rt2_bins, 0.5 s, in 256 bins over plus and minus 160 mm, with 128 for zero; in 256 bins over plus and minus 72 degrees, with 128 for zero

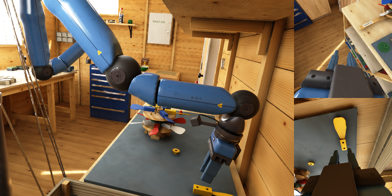R 440 -565 82, -17 18 -97, -70 -71 -1, 30. L 504 370 255, 64 23 -73, 15 -97 -18, 30. Base. Camera 16 -865 432, 53 80 -27, 84 -53 8

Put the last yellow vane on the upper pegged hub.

0 126 125 123 128 128 127 174 128 128 128 128 128 128 174 128 128 128
